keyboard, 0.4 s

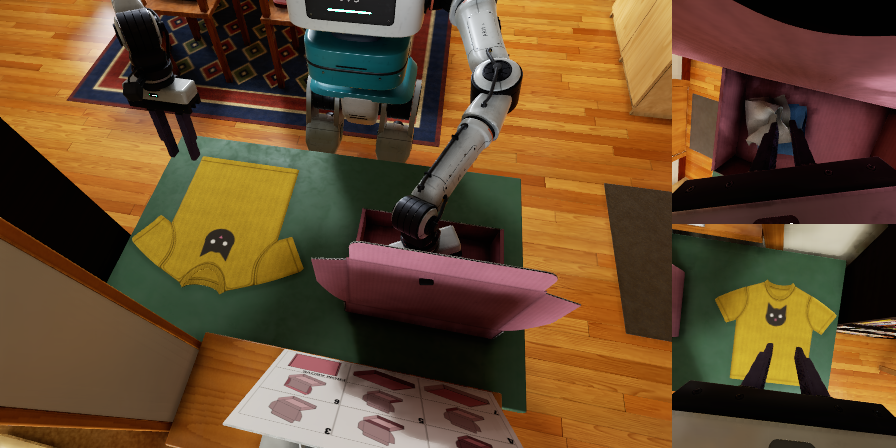R -368 652 555, -5 98 -20, -98 0 22, 40. L 176 819 307, 28 96 -8, -95 26 -18, 21. Base. Camera 903, -4 87 49, 100 5 0

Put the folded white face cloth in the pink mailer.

L> d9 r31 w1 i2 e1 j8 x11
